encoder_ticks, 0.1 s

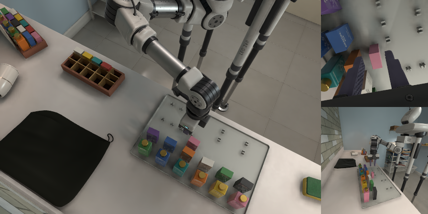R joints 29 109 -87 117 -72 85 -10, 601 222 132, 0 -1 -100, -99 -14 0, 33. Torso joints 632. Base. Camera 940 339 901, -37 -28 -89, -67 74 5
2378,3283,1063,3384,1228,3016,1933,33,632,0,0,2048

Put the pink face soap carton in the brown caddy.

2312,3265,1018,3356,1194,2989,1963,33,632,0,0,2048
